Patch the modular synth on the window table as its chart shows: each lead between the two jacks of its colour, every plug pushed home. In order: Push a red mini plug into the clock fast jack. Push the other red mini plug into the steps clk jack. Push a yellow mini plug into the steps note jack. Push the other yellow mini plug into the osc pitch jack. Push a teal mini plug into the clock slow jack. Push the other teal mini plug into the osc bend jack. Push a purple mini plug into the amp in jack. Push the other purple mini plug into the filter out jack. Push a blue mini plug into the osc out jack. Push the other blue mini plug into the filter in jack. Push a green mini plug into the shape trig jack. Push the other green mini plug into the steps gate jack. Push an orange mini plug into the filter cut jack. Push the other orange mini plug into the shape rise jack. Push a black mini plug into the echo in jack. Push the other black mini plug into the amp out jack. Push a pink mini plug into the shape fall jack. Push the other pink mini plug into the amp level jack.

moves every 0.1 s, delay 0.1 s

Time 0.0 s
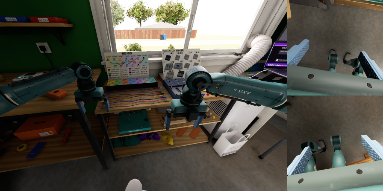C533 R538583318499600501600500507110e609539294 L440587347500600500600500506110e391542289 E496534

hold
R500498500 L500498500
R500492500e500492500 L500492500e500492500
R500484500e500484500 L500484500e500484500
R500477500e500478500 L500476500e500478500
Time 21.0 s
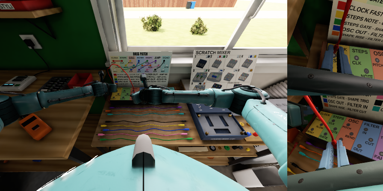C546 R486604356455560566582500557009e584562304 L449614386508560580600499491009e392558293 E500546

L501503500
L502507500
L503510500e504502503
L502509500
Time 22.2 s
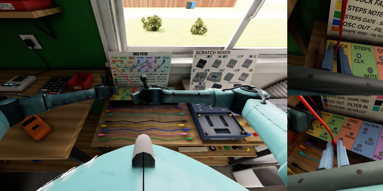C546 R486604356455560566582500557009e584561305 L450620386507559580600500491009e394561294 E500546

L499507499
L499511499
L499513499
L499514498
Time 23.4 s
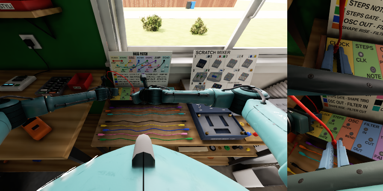C546 R486604356455560566582500557009e584561304 L450622386508559580600500491009e394563293 E500546

hold
hold
L499499500500500500510
L499499500500500500508
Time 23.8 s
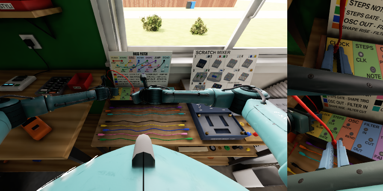C546 R486603356455560566582500557009e584561304 L449622386508560580600500491011e394562293 E500546

hold
R499501502 L501498497
R497502505 L501496493
R491505512 L499492486
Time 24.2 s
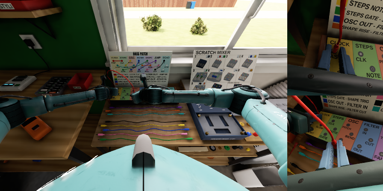C546 R486604357455560566582500557009e584561305 L449621385508560580600500491017e394562293 E500546

R485508520500499500500 L498487478e486490491
R480510527 L497482468
R478511531 L496479460
R477512533 L495478456
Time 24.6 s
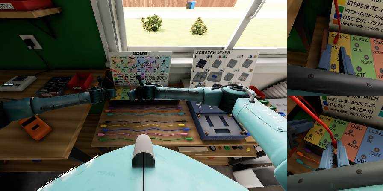C546 R479607366454560565582500557009e577562307 L448615375508560580600500491017e388559289 E500546

R477512534e464500506 L495478456
R477511533e462498505 L497482465
R478510531e461498503 L498488476
R483509524 L499494488
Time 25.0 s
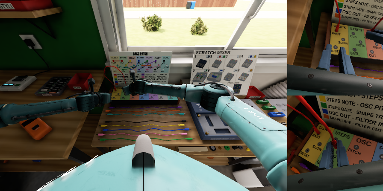C546 R470612380454560565582500557009e562562309 L446607358508560580600500491017e379555279 E500546

R488506517
R494504509
hold
hold
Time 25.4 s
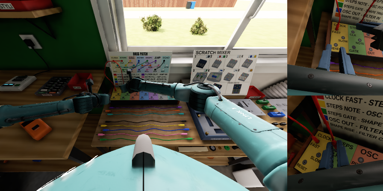C546 R465615386454560565582500557009e551562309 L446606356507560580600500491017e378554277 E500546

R500500500
hold
hold
R499503500
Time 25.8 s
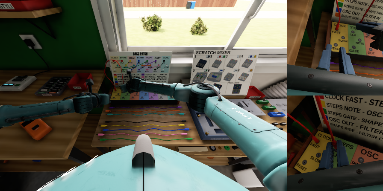C546 R465615386454560565582500557009e551562309 L446606356508560580600500491017e378554278 E500546

R497508501
R497510501
R498508501
R499507500
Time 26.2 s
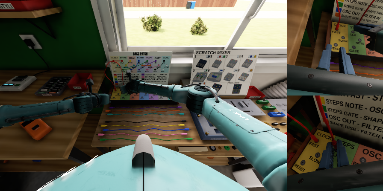C546 R464618386454560565582500557009e549564309 L446606356508560580600500491017e378554278 E500546

R500507499
R501505500
hold
hold
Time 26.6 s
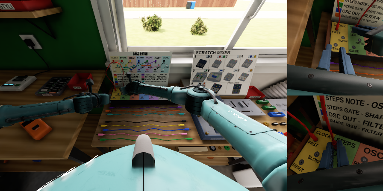C546 R464619386454560565582500558009e548565308 L446606356508560580600500491017e378554278 E500546

hold
R501507500
R501511500
R501513499
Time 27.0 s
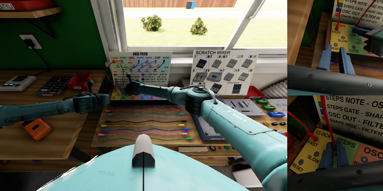C546 R464620386454560565582500558009e548566308 L446606356508560580600500491017e378554278 E500546

R501513499
R502515499
R502516499
hold
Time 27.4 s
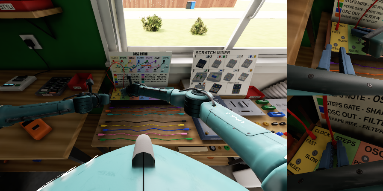C546 R464622386453558566582500558009e547568308 L446606357508560580600500491017e378554278 E500546

R501512499
R501506500
R501501500
R500499500
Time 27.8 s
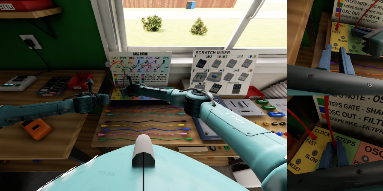C546 R464622386453559566582500558009e548568307 L446606356508560580600500491017e378554278 E500546

hold
hold
hold
hold
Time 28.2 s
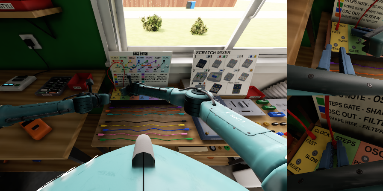C546 R464622386454560565582500557009e547567307 L446606356508560580600500491017e378554278 E500546

hold
hold
hold
R501499500500500500510
